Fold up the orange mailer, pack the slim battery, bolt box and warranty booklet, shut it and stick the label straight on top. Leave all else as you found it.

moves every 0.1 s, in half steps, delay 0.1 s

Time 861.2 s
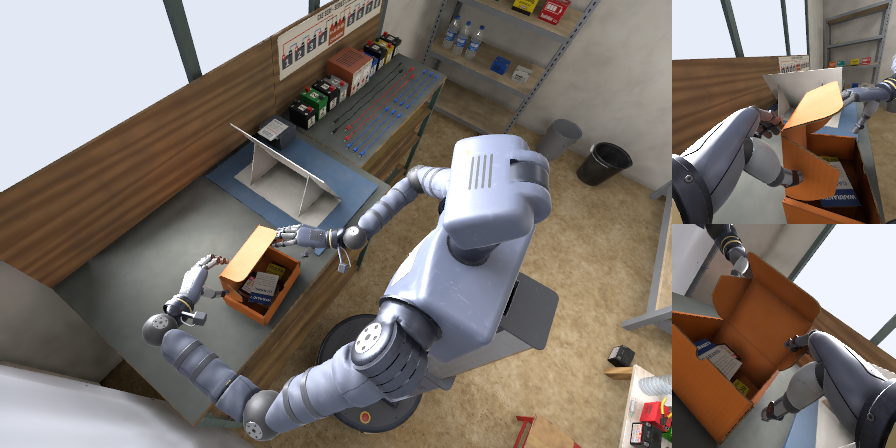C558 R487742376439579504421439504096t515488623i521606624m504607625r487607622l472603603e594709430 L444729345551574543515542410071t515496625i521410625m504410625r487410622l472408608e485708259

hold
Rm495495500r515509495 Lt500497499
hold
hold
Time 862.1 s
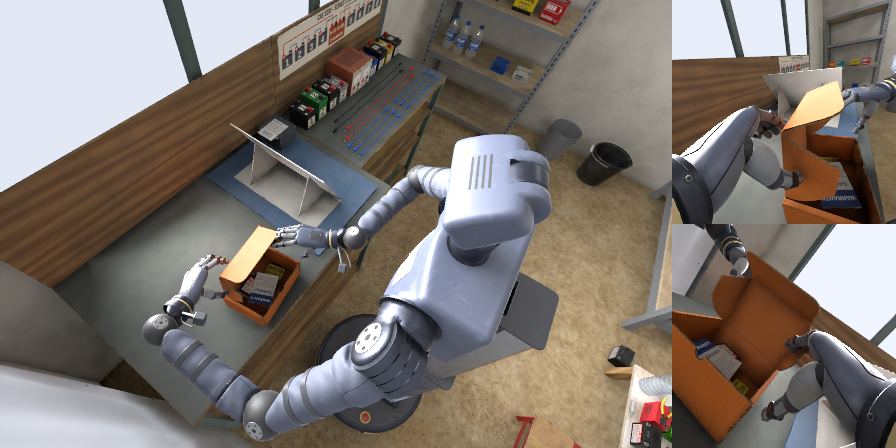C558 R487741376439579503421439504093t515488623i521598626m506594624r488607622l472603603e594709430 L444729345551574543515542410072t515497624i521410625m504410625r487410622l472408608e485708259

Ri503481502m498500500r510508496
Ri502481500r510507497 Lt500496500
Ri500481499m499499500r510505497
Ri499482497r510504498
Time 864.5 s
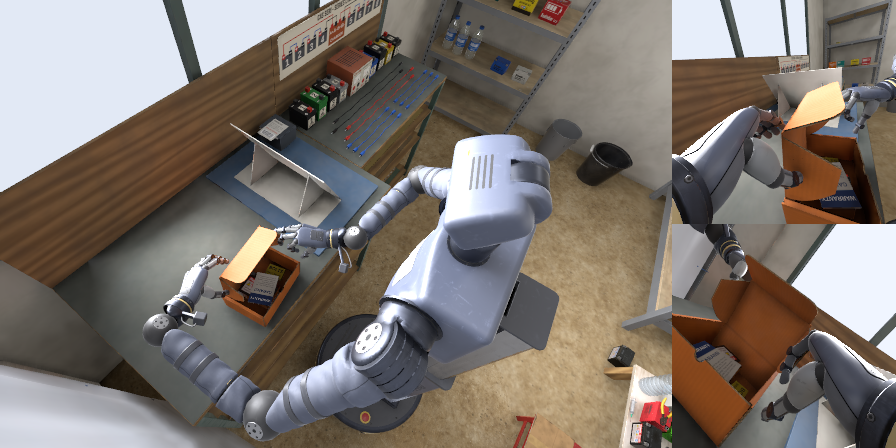C558 R487741376438578503422437504050t515488622i519530595m503576626r486621617l472603603e594709430 L444728345551574543514542410072t515497624i521410625m504410625r487410622l472408608e485708259

Ri500499495m501493500r510500499
Ri500500495m501490501
Ri500500495m500491501
Ri500500495m499495501r509502498 Lt501496500
Ri500500495m499500501
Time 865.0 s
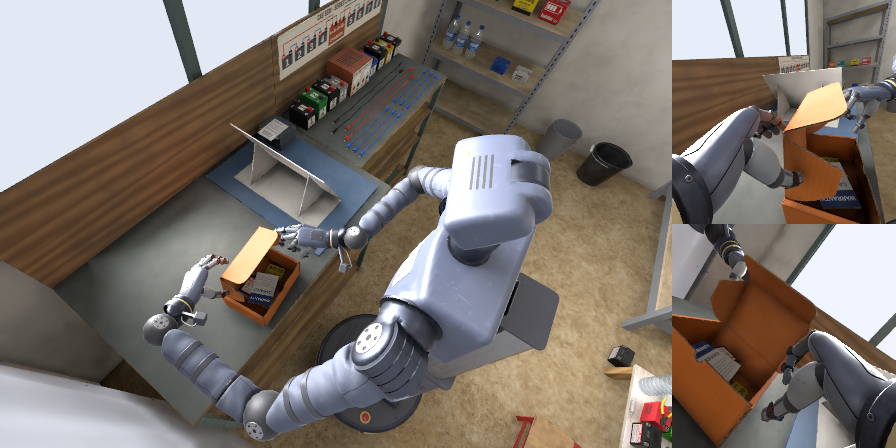C558 R487741376437578503422437504047t515488622i519529588m504569627r486619617l472603603e594709430 L444728345551574543515542410072t515497624i521410625m504410625r488410622l472408608e485708259

Ri500501495r509502499
Ri500501495r509501499 Lt500496500
Ri500501495m499498500r509500500
Ri500501495m500497500r509499500
Ri500501496m500497501
Ri500502496r509499500
Ri501502496r509499500
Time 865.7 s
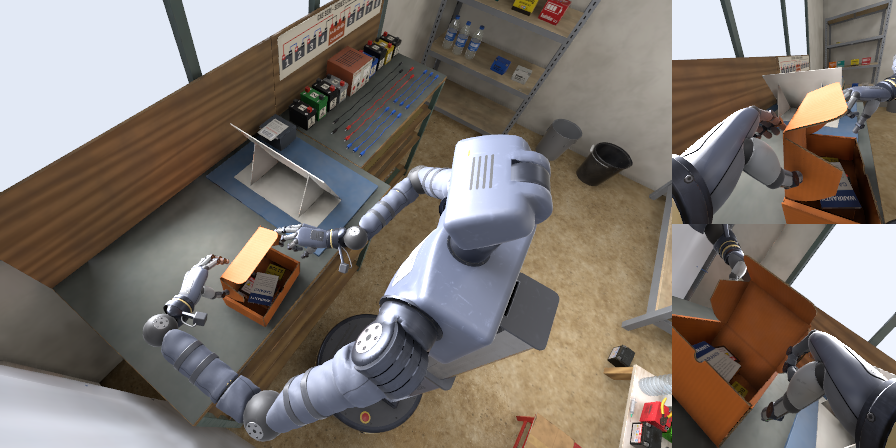C558 R487740376437578503422437504049t515488622i519532577m505571629r487619618l472603603e594709430 L444728345551574543515542410071t515496624i521410625m504410625r487410622l472408608e485708259

Ri501502496r509499500 Lt501497501
Ri501502496m499496497r509502498
Ri500502496m499486496
Ri500502496m499488497
Ri500503496m499492499 Lt500496500
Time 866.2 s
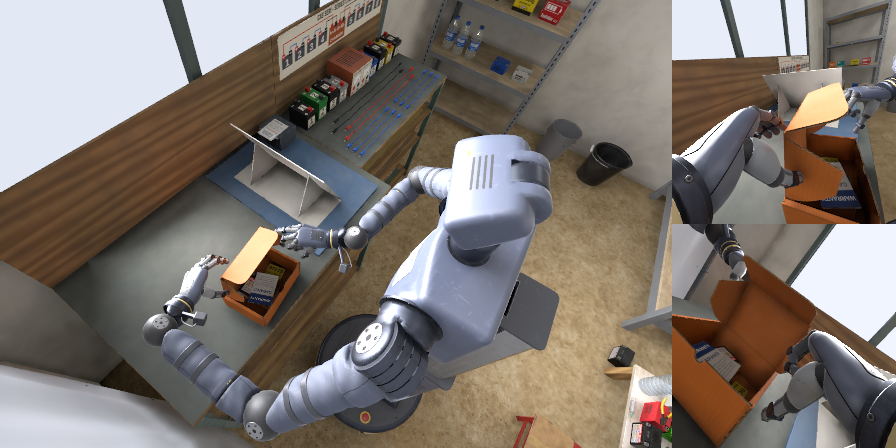C558 R487741376437578503422437504046t515488622i520535571m505562626r486619618l472603603e594709430 L444728345551574543514542410071t515497625i521410625m504410625r487410622l472408608e485708259

Ri500503497m499502502r509500499
Ri500503497m499507503r509498500
Ri501503496m499507502r509497501
Ri501503497m499504501r509495502
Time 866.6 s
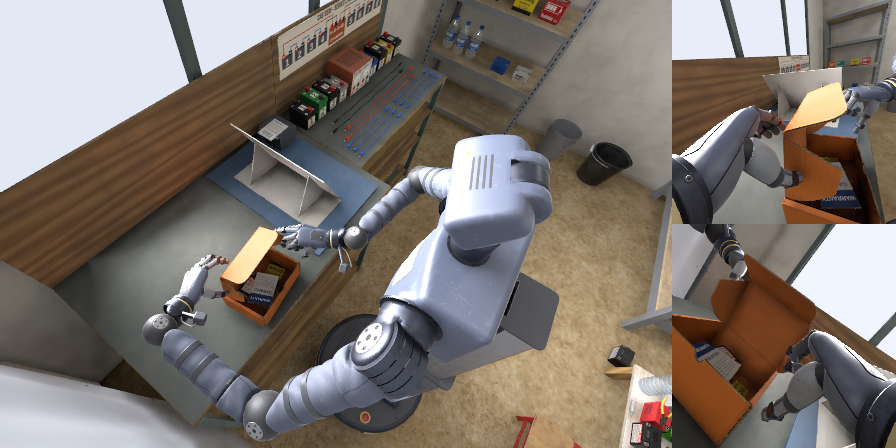C558 R487741376438578503422437504049t515488622i520539567m504565629r486620617l472603603e594709430 L444728345551574543514542410071t515496624i521410625m504410625r487410622l472408608e485708259

Ri501503497r509494502
Rr509493503
Rm499502500r509492503 Lt501497500
Rm499503501
Rm499504501r509492503
Rm500495497r510501498 Lt501498500
Rm500484493
hold
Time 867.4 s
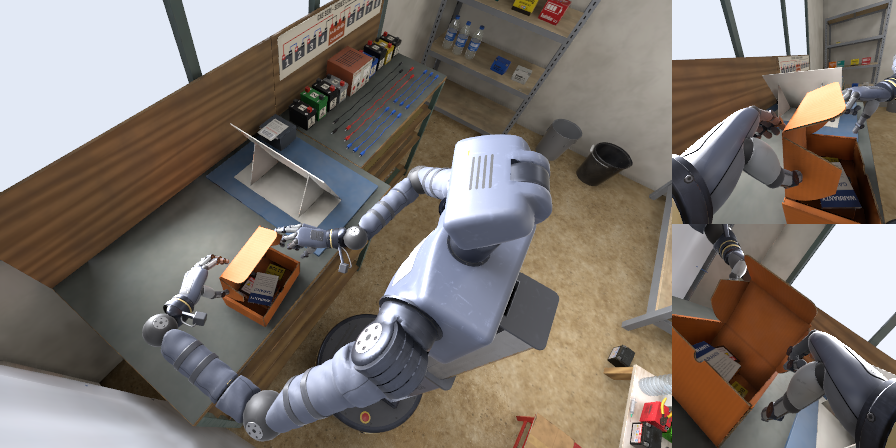C558 R487741376437578503422437504050t515488622i521542564m504564627r486620617l472603603e594709430 L444728345551574543514542410071t515496624i521410625m504410625r487410622l472408608e485708259

Rm500493498r509500499
Rm500503502r508499501
Rr507497502
Rm500502501r508495502
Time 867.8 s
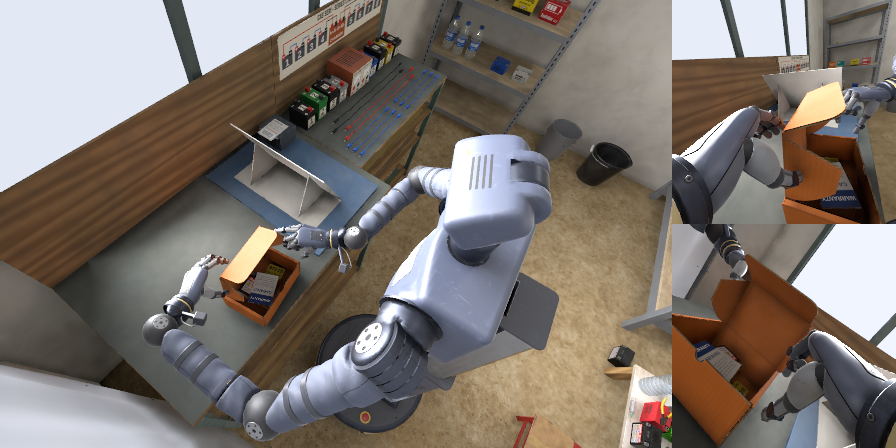C558 R487741375438578503422438504045t515488622i521542564m505554624r487621616l472603603e594709430 L444728345551574543514542410070t515496624i521410625m504410625r487410622l472408608e485708259

Rr508493503 Lt501498501
Rr508492503
Rr508491503
Rm500503501r508491503 Lt501499500
R500502494501496498500r507490504
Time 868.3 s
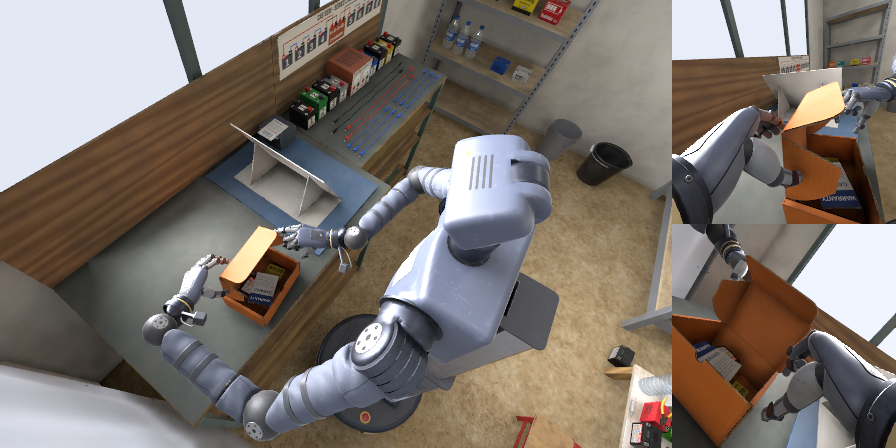C558 R487741375437578503422437504044t515488622i521542564m505553624r487620617l472603603e594709430 L444728345551574543514542410070t515496625i521410625m504410625r487410622l472408608e485708259

Rr507490504
Rr507489504
Rm500503502r506491503
Rm500486492r506508496
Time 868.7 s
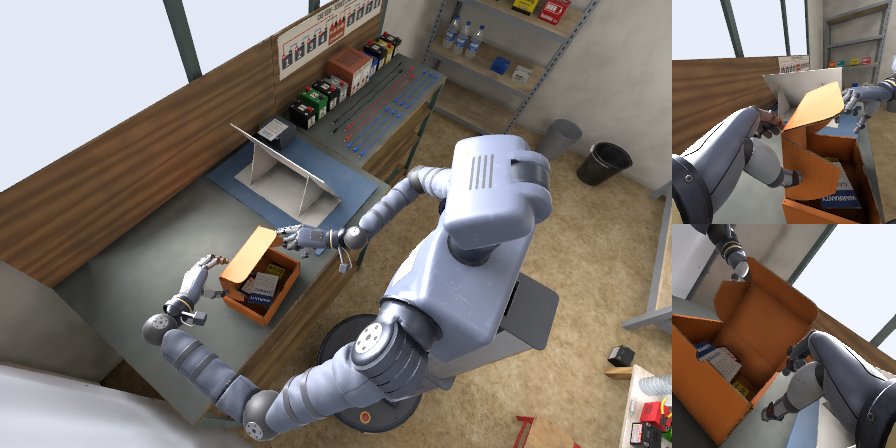C558 R487741375438578502422438503046t515488622i521542564m505556625r491611621l472603603e594709430 L444728345551574543514542410071t515496625i521410625m504410625r487410622l472408608e485708259

R500502500 Lt501499500
hold
Rr503504498
Rr504501499
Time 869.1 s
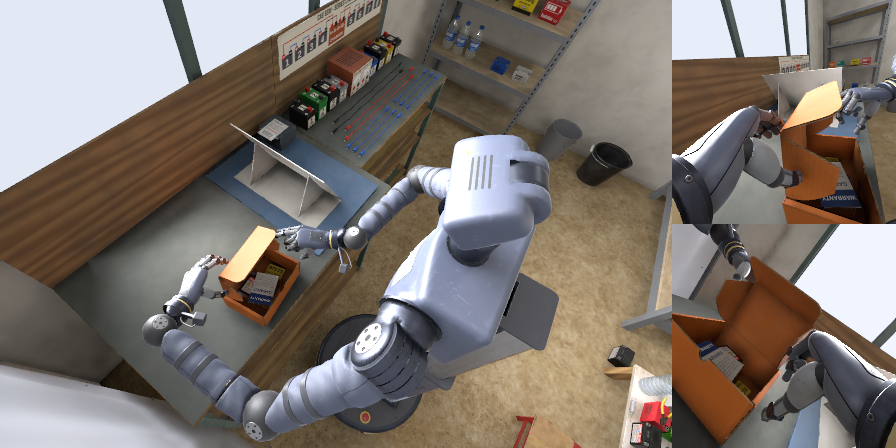C558 R487741375438579502421438503039t515488622i521542564m505541617r495618618l472603603e594708430 L444728345551574543514542410071t515496624i521410625m504410625r487410622l472408608e485708259

R501500498500498500500 L506502498500496500500
R502504491500492500500r503500500 L513502496500486500500t502500500
R504508486500490500500r502500500 L521502494500476500500
R508510483502488499500 L525502493500472500500
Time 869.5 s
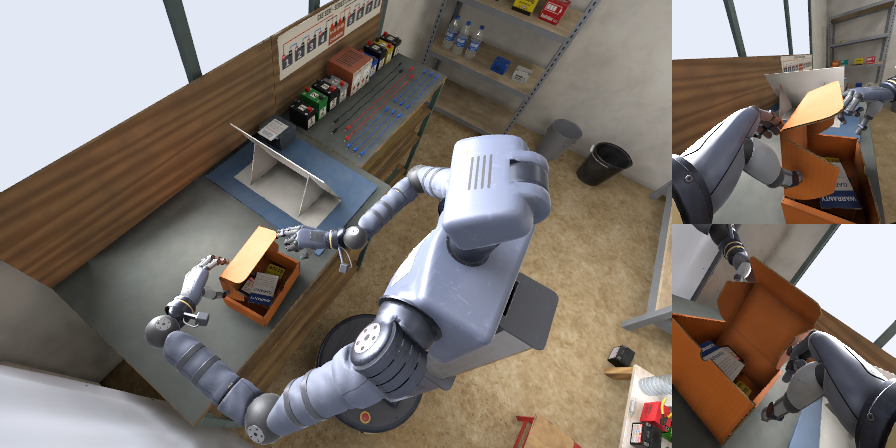C558 R488742373438579499421438500039t515488622i521542564m505541617r496619618l472603603e594708430 L446729345547575547523542412072t514497624i521410625m504410625r487410622l472408608e489710253

R506508486502490499500r502499500 L523502492502476499500
R502504493500494500500r502499500 L512500497502488499500
hold
Rr502500500 L499500502t502498500
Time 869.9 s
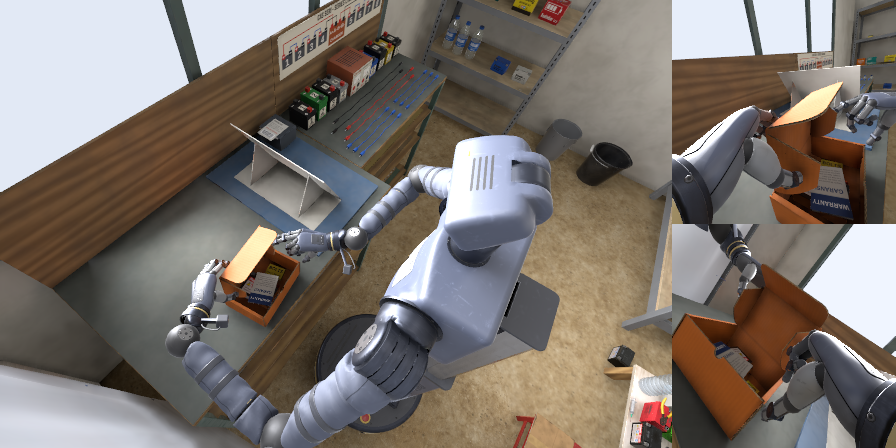C558 R489743371438579497422438496039t515488622i521542564m505541617r497617618l472603603e595708430 L449729344541574553532542415072t515497624i521410625m504410625r488410622l472408608e494712248

Rr501499501
hold
hold
R508506512501486504500 L515502494500508500500t501499501i499500500
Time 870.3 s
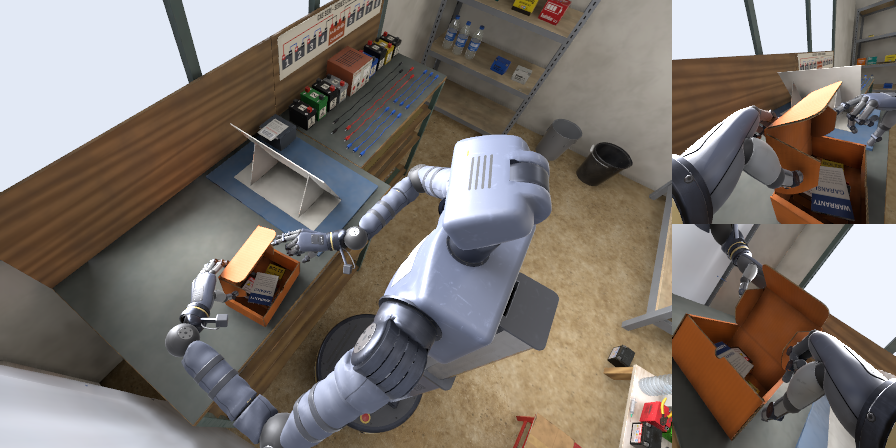C558 R489743371438579496422438496039t515488622i521542564m505541617r497617619l472603603e595708430 L448729344542574552532542415071t516496624i521410625m504410625r488410622l472408608e494712248

R517512524500474506500e531472529 L528506488500514500500
R528514517500480500500r501500500e528474525 L532510487500514500500
R534514501500490494500 L532516487500514500500
R535518492502496491500r501500500 L529522486500512500500i501502501
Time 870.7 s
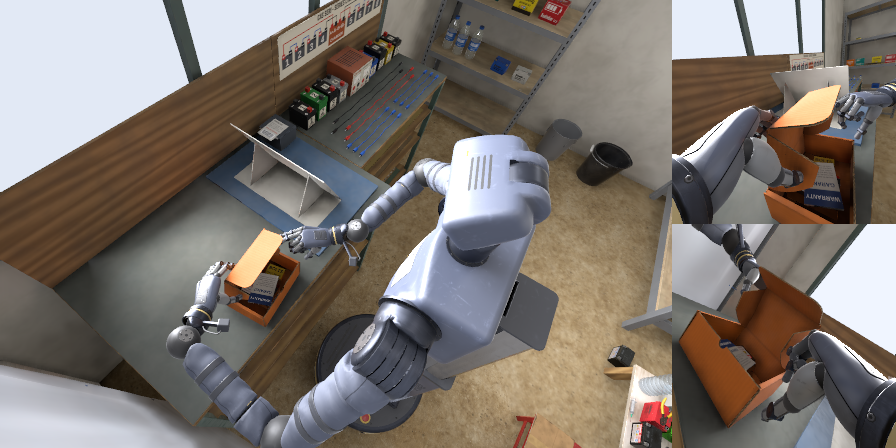C558 R493746374438578489423437486039t515488622i521542564m505541617r498615620l472603603e600704435 L453731341546574549525542413072t516497625i520409625m504410625r488410622l472408608e496712246

R530520489502498491500 L527526486500510500500t500498500
R528522490502500491500r501499500 L523528487500508500500
R525524493502500491500r501500500 L520528488498508501500i501505501
R515516496r501500500 L513518494
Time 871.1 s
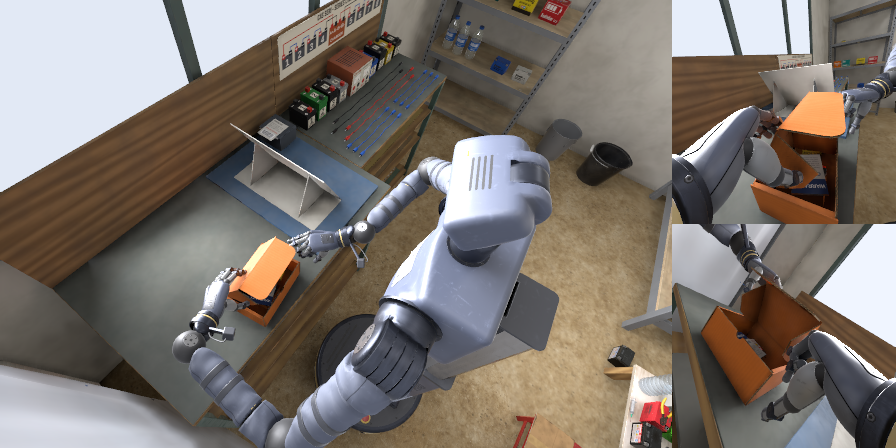C558 R500750372444582489420443485039t515488622i521542564m505541617r498614620l472603603e603703435 L459736338549574546519543412073t515496625i521407625m504410625r488410622l472408608e498713245

Rr501500500 Li500506501
Lt501499499i500506500
Li500506500
L500502500i499506500
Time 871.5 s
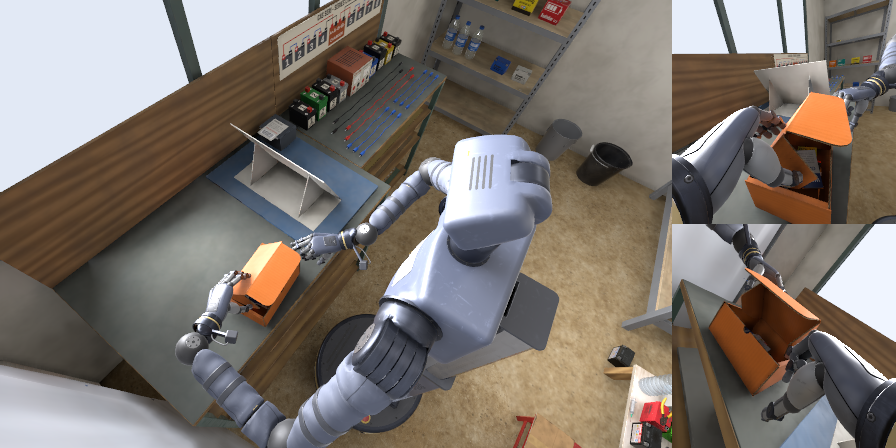C558 R501752372445583489419444484039t515488622i521542564m505541617r498613621l472603603e603704435 L460737338549574545517542411072t515497624i522409625m504410625r488410622l472408608e498713245

Li499507500
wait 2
Lt501498501
Rr500501500
hold
Rr500501500
Li499507501
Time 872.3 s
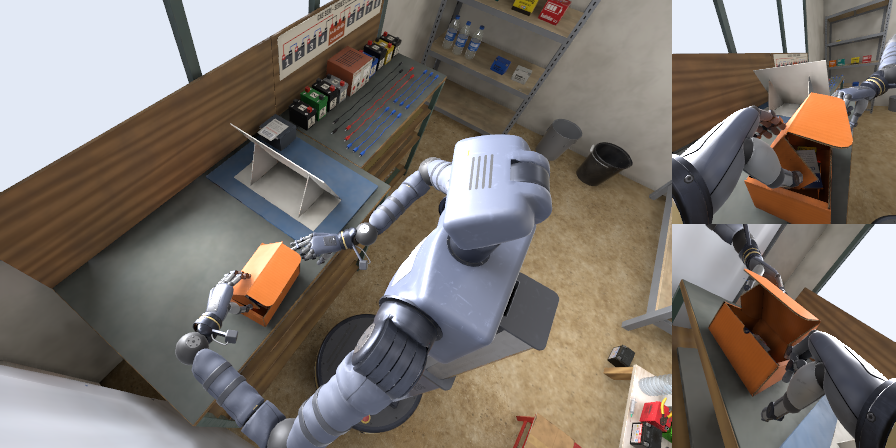C558 R501752372445583489419444484039t515488622i521542564m505541617r498613621l472603603e603704435 L460737338550574545517542411072t515496624i521410625m504410625r488410622l472408608e498713245

R507492509501500498500
R523476529501502496500
R517452533501506489500e501448539 Li499506500
R490428517500510479500e450438543
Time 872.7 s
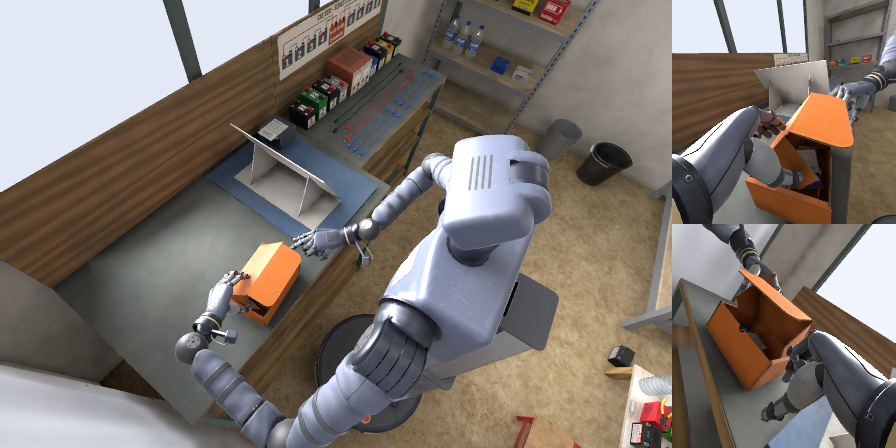C558 R504746377448585491416447486039t515488622i521542564m505541617r498613621l472603603e605697440 L460737338549575545517542411071t515497624i521411626m504410625r488410622l472408608e498713245

R471414500500512471500e414438534
R465408493502514468500e403438525
R465406493502514468500e398434514
R467406495502514468500 Lt500498500i500504500
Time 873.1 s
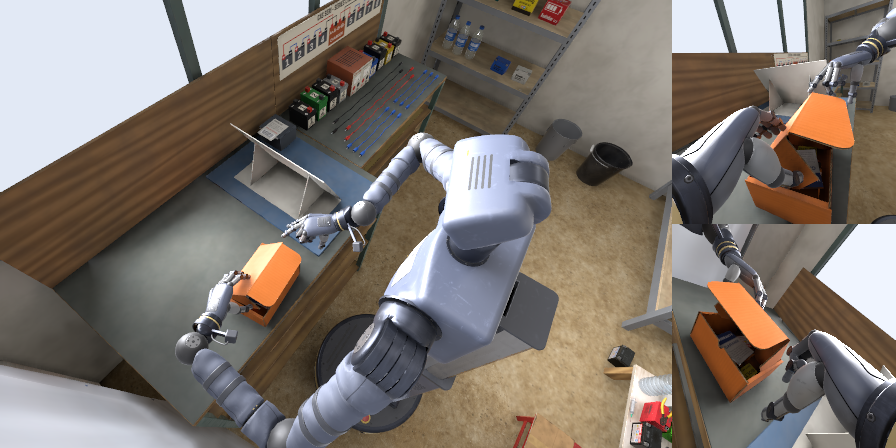C558 R497727377467594496406467495039t515488622i521542564m505541617r498614621l472603603e585684446 L460737338549575545517542411071t516497625i520412625m504410625r488410622l472408608e498713245

R478424496501512473500
R491462496500506485500 Li501503500
Lt499498500
hold
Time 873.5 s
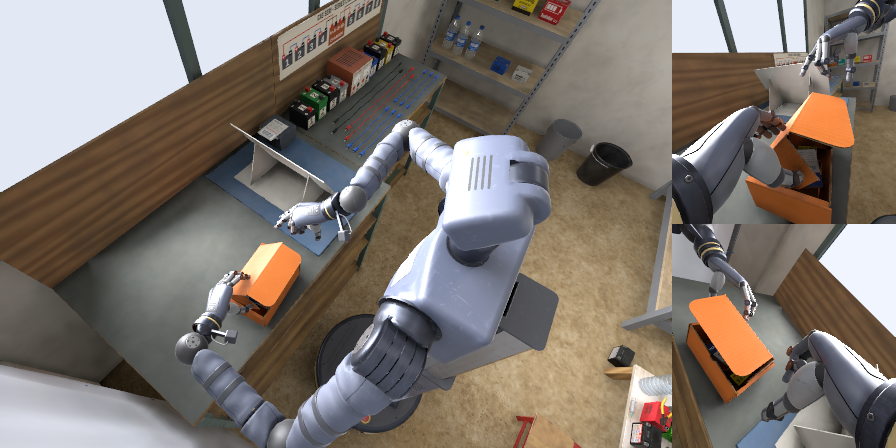C558 R495717376478598498402478500039t515488622i521542564m505541617r498614621l472603603e574676445 L460737338549575545517542411071t516496624i521411625m504410625r488410622l472408608e498713245

hold
R500500500
Rt500510503i499496510m500513505r495489503l500485506 Li501503500
Rt500518502i500504540m499547508r492476501l500487506 Li501502501
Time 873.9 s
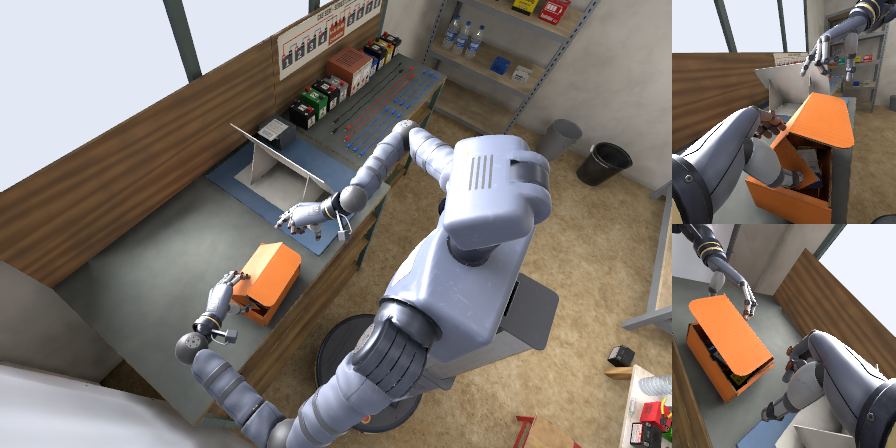C558 R495717376478598497402478500038t515489623i521541565m505543618r497611622l472600604e574676445 L460737338549575545517542411071t515496624i521411625m504410625r488410622l472408608e498713245

Ri500538559
Ri501542548r494487498
Ri500537522r498496499 Li500502500
Ri500520504r498499499
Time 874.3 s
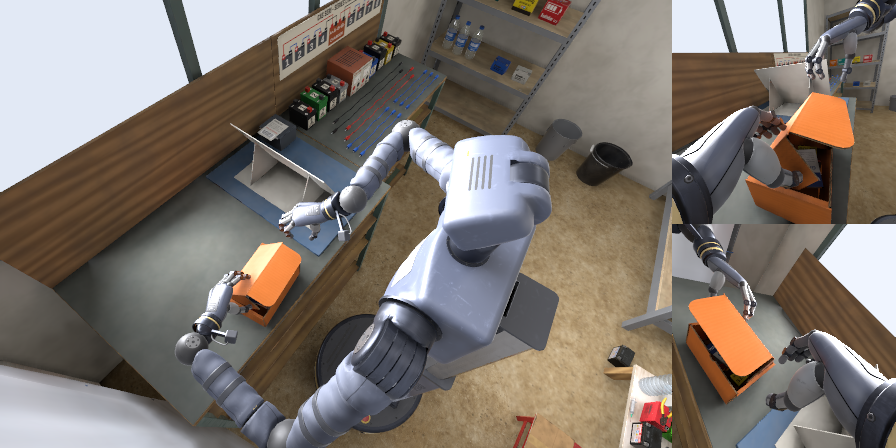C558 R495717376478598497402478500061t515506625i521577625m504587625r488589622l473589609e574676445 L460737337549575545517542411071t515496624i521411626m504410625r488410622l472408608e498713245

Ri500511501
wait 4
Li500501500
hold
R502500501
hold
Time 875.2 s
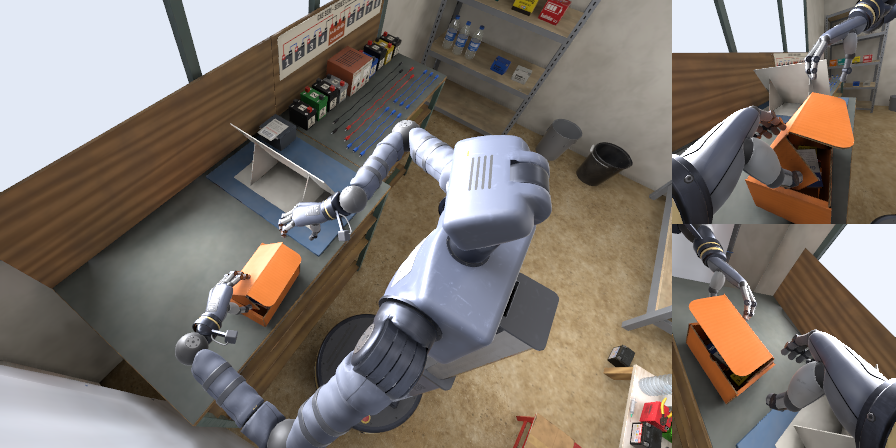C558 R495717376478598497402478500067t515506624i521588626m504588625r488589621l473589609e575676445 L460737337549575545517542411071t515496624i521410626m504410625r488410622l472408608e498713245

hold
hold
R476506474501504489500
R454512446500510479500e401504451
